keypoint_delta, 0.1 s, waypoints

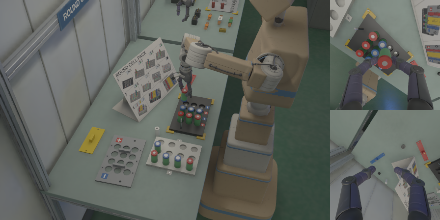R 98 1037 1817, -23 97 7, 46 17 -87, 44, tips 0 -30 146, 0 30 147. L 106 1195 1332, 0 100 -1, -50 1 87, 26, tips 0 22 146, 0 -22 146. Base. Camera 1369, 0 71 71, 100 0 0

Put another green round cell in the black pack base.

R500500500500500500499500499t500500500i500500500 L507587528508499491493500516t500485494i500522492 B500499500
